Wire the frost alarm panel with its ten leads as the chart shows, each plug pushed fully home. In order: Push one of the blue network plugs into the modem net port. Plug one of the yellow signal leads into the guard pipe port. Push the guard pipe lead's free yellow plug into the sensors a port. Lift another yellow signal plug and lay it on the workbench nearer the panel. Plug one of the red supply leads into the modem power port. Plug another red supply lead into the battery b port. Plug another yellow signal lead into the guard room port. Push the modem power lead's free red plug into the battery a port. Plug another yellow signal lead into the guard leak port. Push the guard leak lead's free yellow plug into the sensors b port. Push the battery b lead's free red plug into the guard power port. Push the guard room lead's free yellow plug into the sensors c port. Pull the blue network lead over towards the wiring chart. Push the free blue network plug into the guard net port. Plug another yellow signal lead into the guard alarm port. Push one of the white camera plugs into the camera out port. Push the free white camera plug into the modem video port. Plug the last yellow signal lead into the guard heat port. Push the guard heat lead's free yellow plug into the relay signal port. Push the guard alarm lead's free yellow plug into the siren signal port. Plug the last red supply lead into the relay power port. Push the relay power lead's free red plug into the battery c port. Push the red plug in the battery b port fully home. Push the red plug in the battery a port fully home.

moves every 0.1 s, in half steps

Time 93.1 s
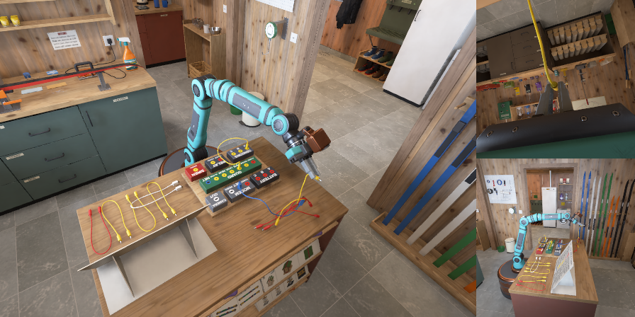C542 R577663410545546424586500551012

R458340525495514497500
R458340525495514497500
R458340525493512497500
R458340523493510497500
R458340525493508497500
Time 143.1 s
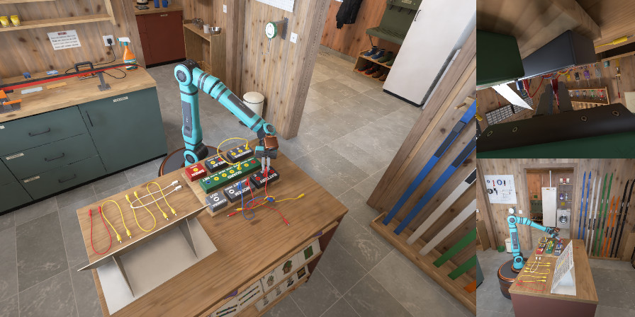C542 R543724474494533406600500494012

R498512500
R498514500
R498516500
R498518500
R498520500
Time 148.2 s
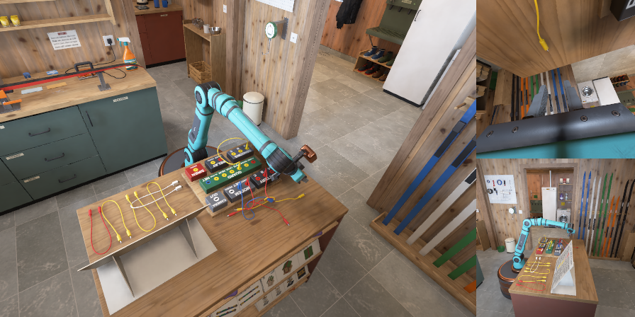C542 R586714452563570532454501589033

R518558486510440488500
R511548492509458492500
R503534495505476495500
R500520500504488497500
R498510500
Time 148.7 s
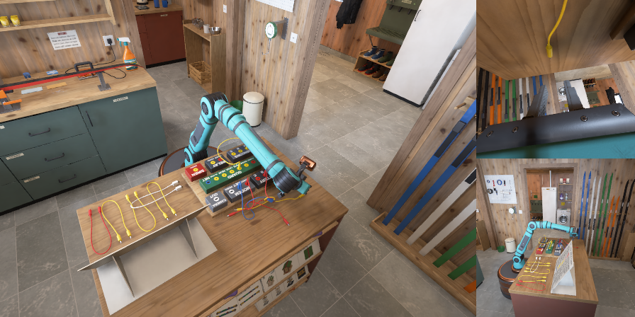C542 R588722451557566550434501575033

hold
R498502500
hold
hold
hold
R498508502
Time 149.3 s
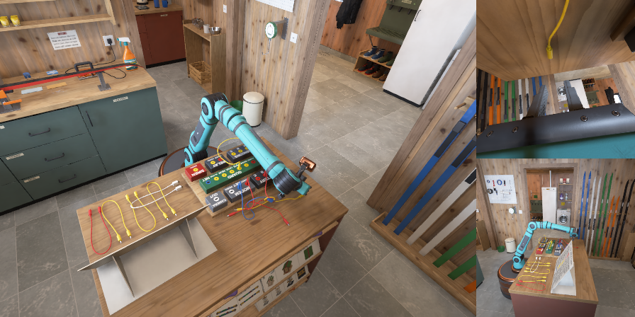C542 R588723450557565550433500575033

R498522502500498500500
R499546504
R497564505
R497574505
R497570505
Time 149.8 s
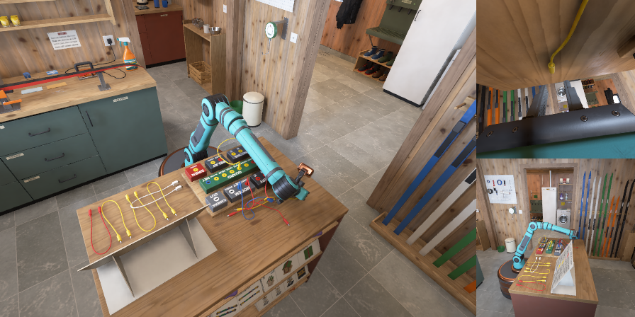C542 R588734451556565551433500574033

R498558502
R498542502
R498526502
hold
R496504501
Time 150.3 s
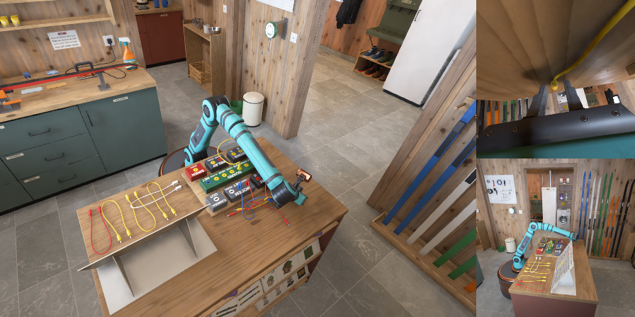C542 R589742451556565551433500574033

hold
R496498501500498500467
hold
hold
hold
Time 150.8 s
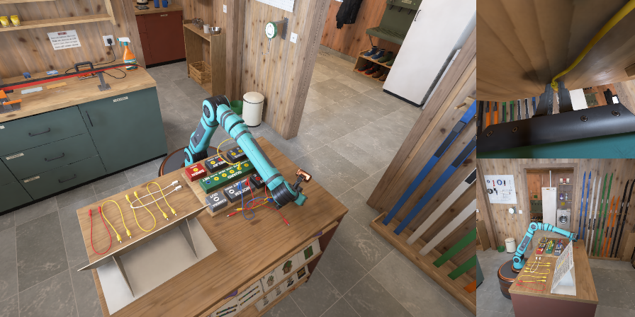C542 R588742451556565551432500573012

R498490502
R498482502
R498464502
R498446500
R498440500
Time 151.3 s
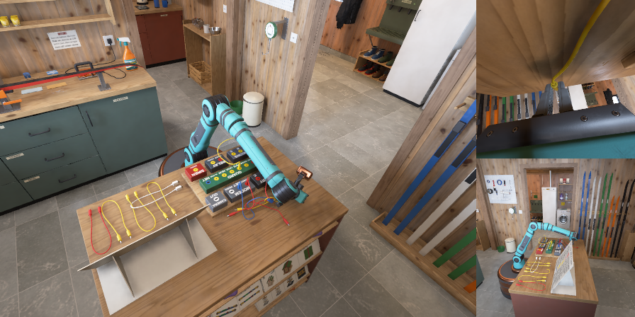C542 R588736451556566551432500574012

R498446500
R498462502
R498476502
hold
hold
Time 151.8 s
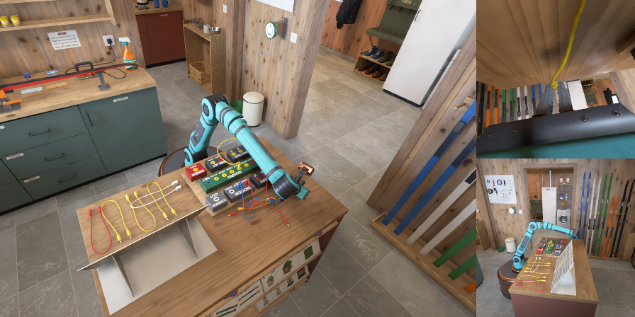C542 R588731451556565551432500573012

hold
hold
R498496502500502500500
R507486503502504498500
R516474507503510495500
R535452511507518492500
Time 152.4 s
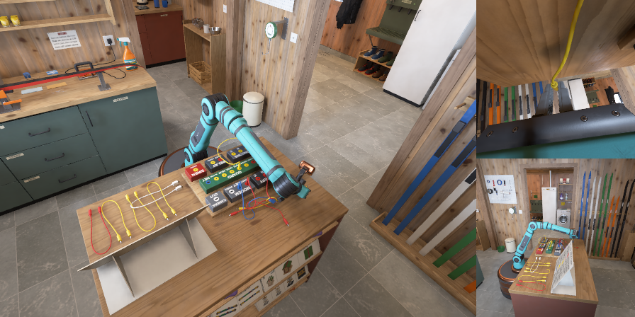C542 R590729451557565551434500575012

R552430516508526488500
R572408520511534483500
R584392521512540479500
R591382524513544475500
R593378523511546473500
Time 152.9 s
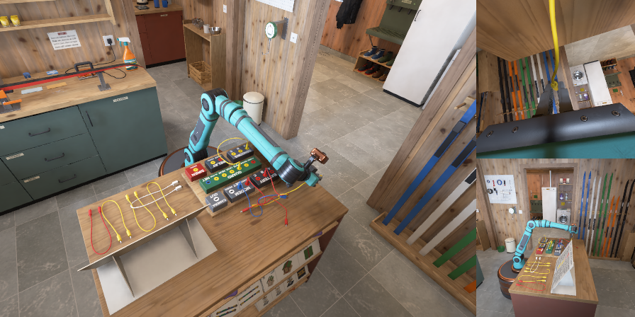C542 R606710455576553538455500589012

R591378524508546472500
R588382522508546472500
R584390521506544472500
R580400520505542474500
R574412519503540475500
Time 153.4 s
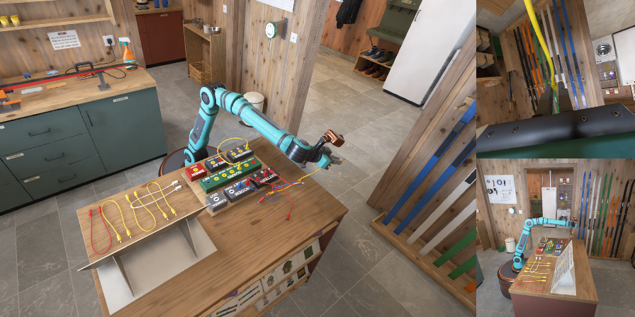C542 R622690459591538517481500598012

R569424518503540475500
R565432517501538475500
R563436517499538476500
R561438516497538478500
R561440516497538478500
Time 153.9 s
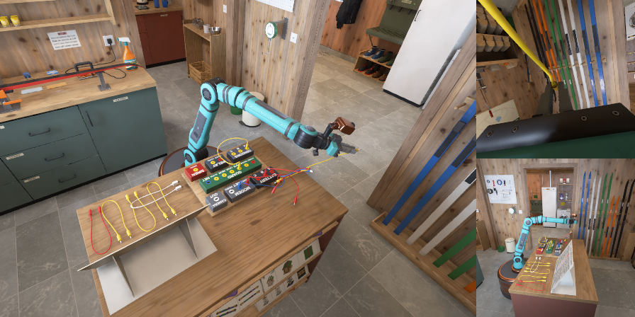C542 R637675463597521490510500599012

R559440518495536478500
R557440519495536477500
R553442517494534479500
R546450515494530483500
R535462511496522489500
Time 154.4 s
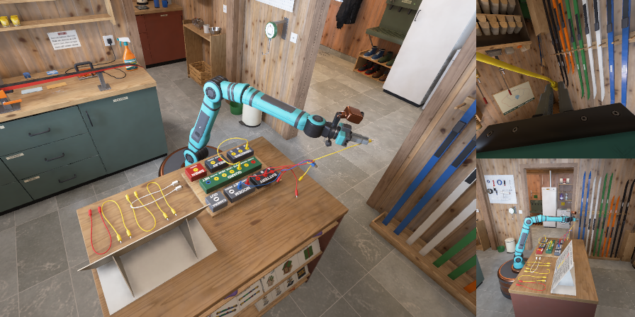C542 R648664466594507467533500594012

R522474508496516493500
R511484506
R505488503499504496500
R502492502499502496500
hold
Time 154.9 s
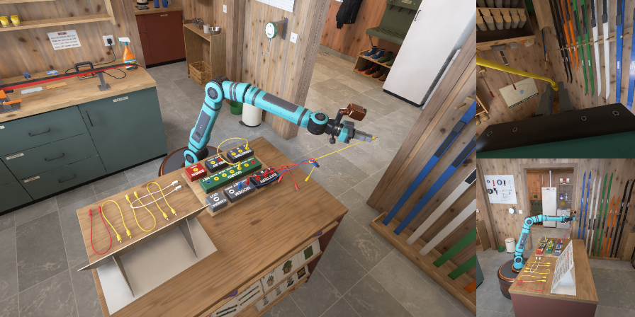C542 R651662466592504462538500593012

R500494502
hold
hold
hold
hold
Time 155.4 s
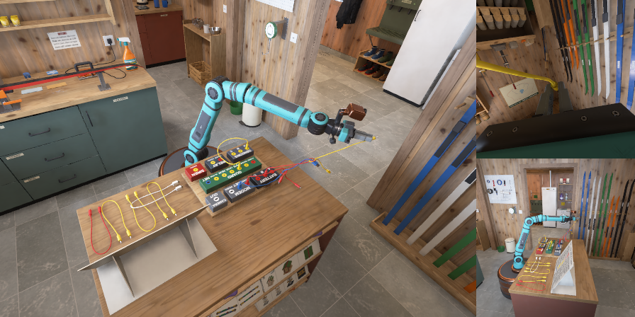C542 R651662466592504462538500592012

hold
hold
hold
hold
hold
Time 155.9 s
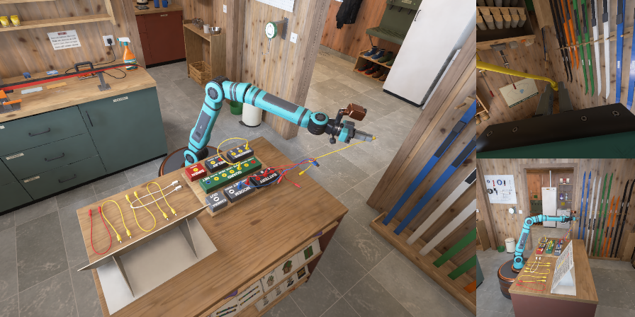C542 R651662466592504462538500592012

hold
hold
hold
hold
hold
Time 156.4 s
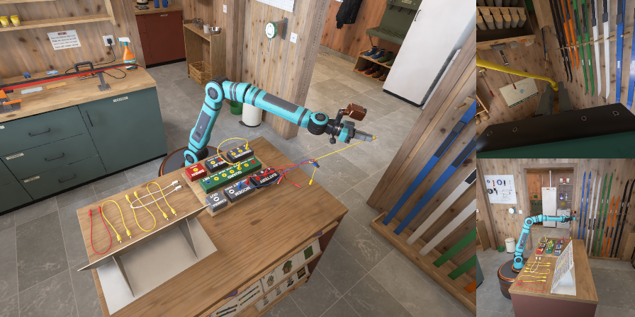C542 R651662466592503462538500592012

hold
hold
hold
hold
hold
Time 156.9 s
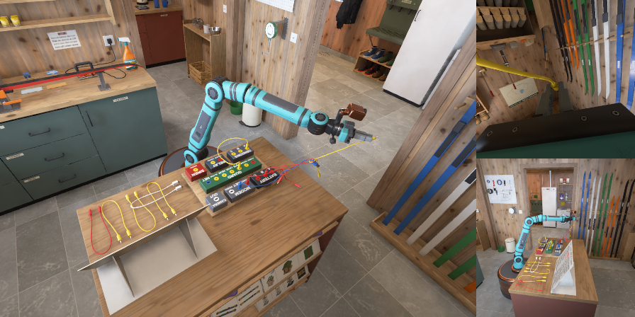C542 R651662466592503462538500592012

hold
hold
hold
hold
hold
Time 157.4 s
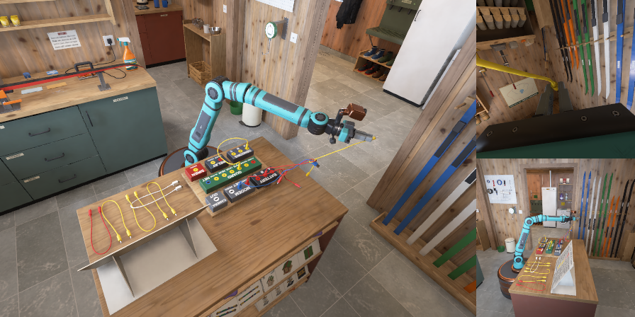C542 R651662466592503462538500592012

hold
hold
hold
hold
hold
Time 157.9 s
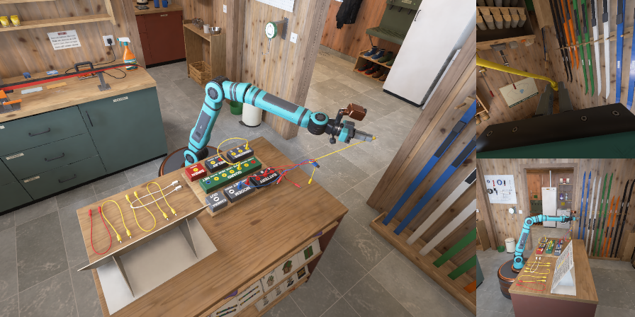C542 R651662466592503462538500592012

hold
hold
hold
hold
hold
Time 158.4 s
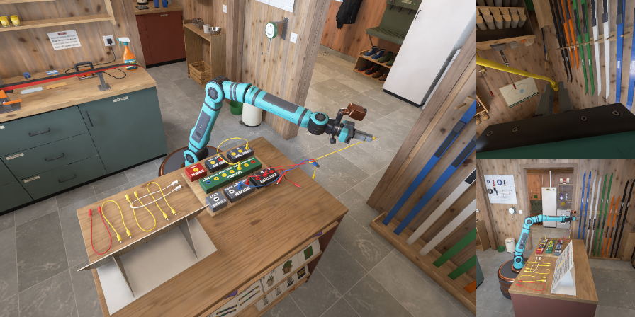C542 R651662466592503462538500592012

hold
hold
hold
hold
hold
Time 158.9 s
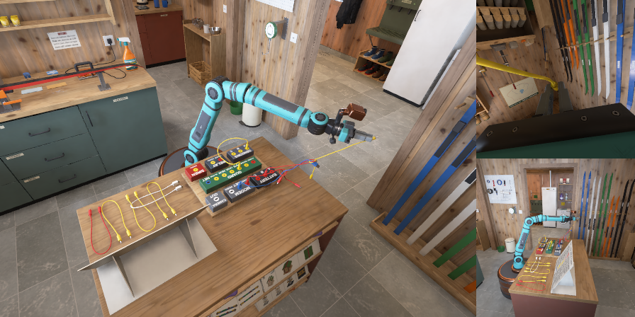C542 R651662466592503462538500592012

hold
hold
hold
hold
hold
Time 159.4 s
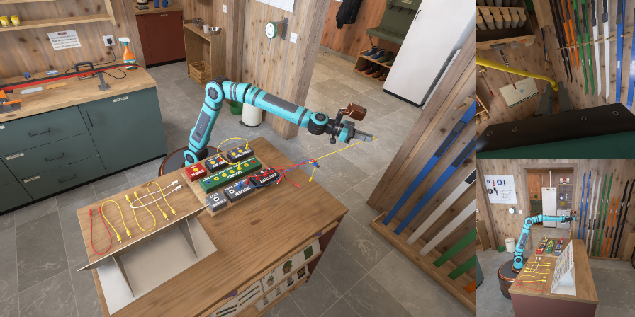C542 R651662466592503462538500592012

hold
hold
hold
hold
hold
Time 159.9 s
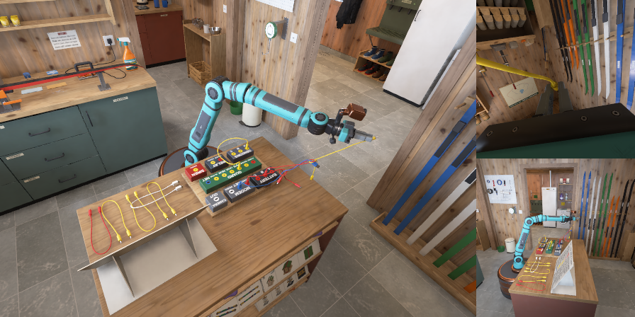C542 R651662466592503462538500592012

hold
hold
hold
hold
hold
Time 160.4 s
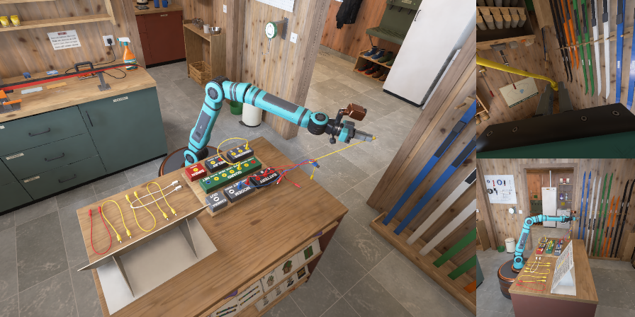C542 R651662466592503462538500592012

hold
hold
hold
hold
hold
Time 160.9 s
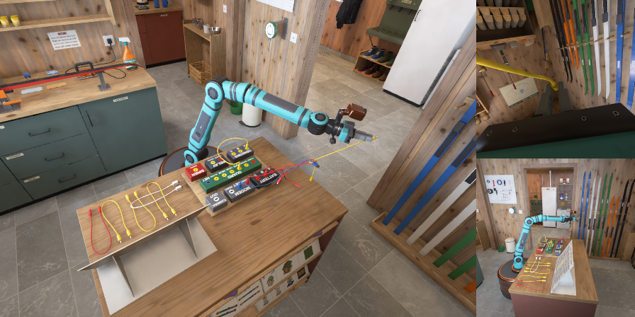C542 R651662466592503462538500592012

hold
hold
hold
hold
hold
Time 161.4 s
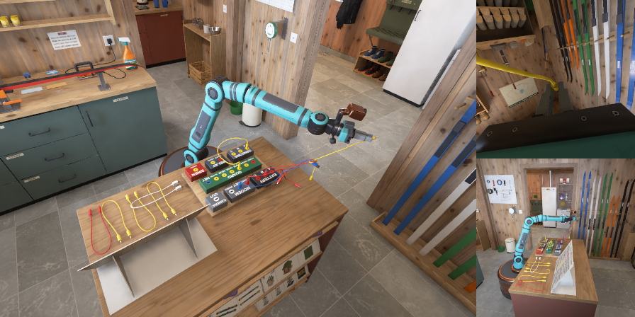C542 R651662466592503462538500592012

hold
hold
hold
hold
hold
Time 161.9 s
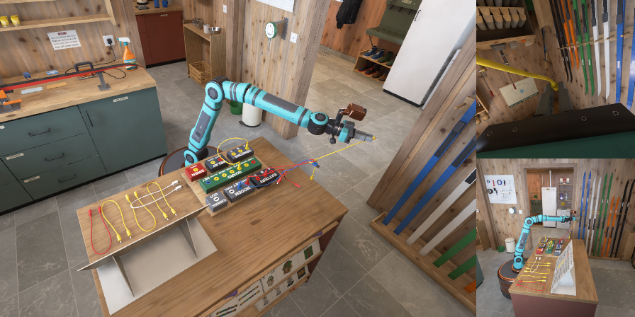C542 R651662466592503462538500592012

hold
hold
hold
hold
hold
